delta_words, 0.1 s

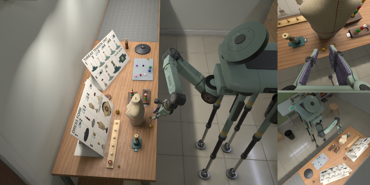R 83 1210 875, -46 87 19, 35 -2 94, 34. Base. Camera 1360, -2 75 66, 100 2 0

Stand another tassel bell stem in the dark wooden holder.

R right 2 down 26 near 3 cw 5 tipleft 1 B500500500
